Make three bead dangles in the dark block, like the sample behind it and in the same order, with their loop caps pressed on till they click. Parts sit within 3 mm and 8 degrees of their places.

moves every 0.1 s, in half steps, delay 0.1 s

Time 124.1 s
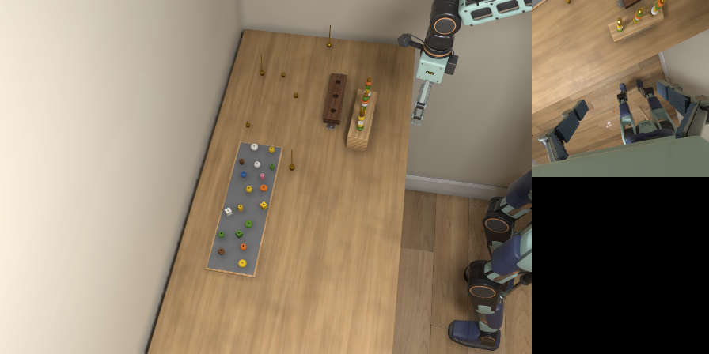C556 R590798507501600500537500593138e667692488

hold
B504503504
B514509514
B526518527
B537526537
B542530542
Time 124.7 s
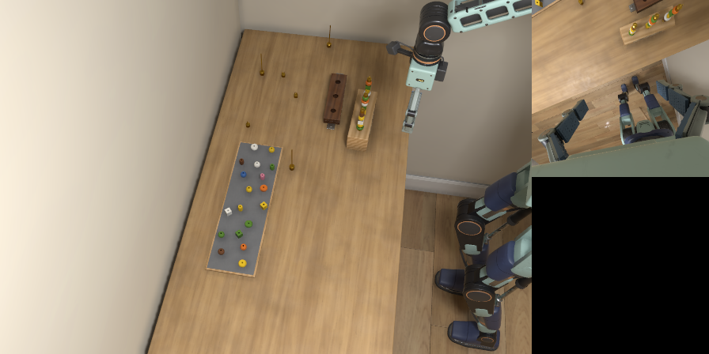C556 R580798499501600500532500595138e660692485

B543530543
B536526537
B527519529
B514509515
hold
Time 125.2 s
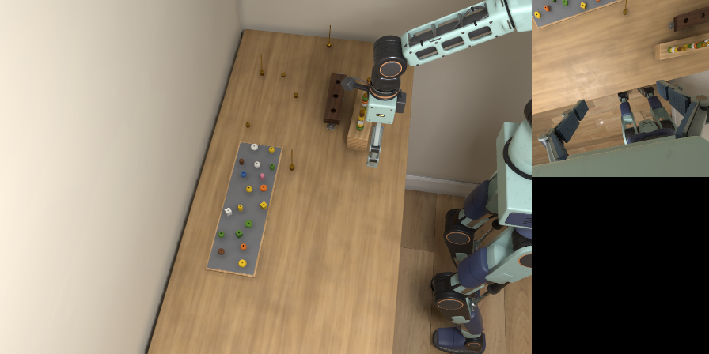C556 R555799476501600501518499598138e636692474

hold
hold
hold
hold
hold
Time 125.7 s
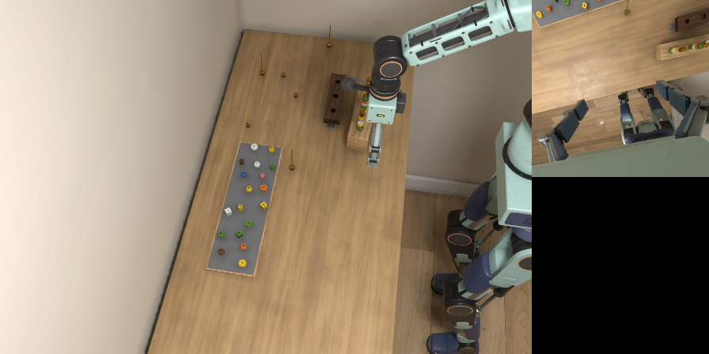C556 R556798477501600500518500598138e635692473

R497506523500502502460
R495512548501506504460
R494518578501510506460
R492522595502514508460
R490526601502514508460
